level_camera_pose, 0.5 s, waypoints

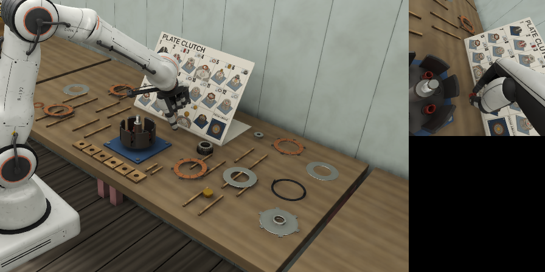R -48 757 1347, 28 96 5, -13 -1 99, 0, tips 22 52 176, 23 81 178, 9 63 90, -14 59 81, -31 59 73. Base. Camera 802, 4 51 86, 100 -7 0
R488689587528596505487499599000t500500500i500500500m500500500r500500500l500500500 B500500500

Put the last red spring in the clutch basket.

R475671577537591521448501586001t501508498i501491497m500501499r499503499
